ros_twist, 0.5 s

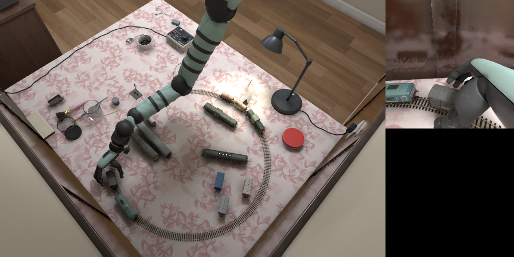R 576 -354 39, 54 26 -80, 56 -82 11, 70, tips 15 4 124, 24 89 126, 5 89 125, -15 89 122, -37 88 109. Base. Camera 861 57 1191, -46 -8 -88, -19 98 1

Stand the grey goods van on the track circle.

twist: {linear: {x: -0.005, y: -0.003, z: 0.038}, angular: {x: 0.00, y: 0.00, z: 0.00}}
gripper: {position: 0.070}
thumb: {thumb_x: 0.000, thumb_y: 0.000, thumb_z: 0.000}
index: {index_x: 0.000, index_y: 0.000, index_z: 0.000}
middle: {middle_x: 0.000, middle_y: 0.000, middle_z: 0.000}
ring: {ring_x: 0.000, ring_y: 0.000, ring_z: 0.000}
little: {little_x: 0.000, little_y: 0.000, little_z: 0.000}
cmd_vel: {linear: {x: 0.000, y: 0.000}, angular: {z: 0.000}}
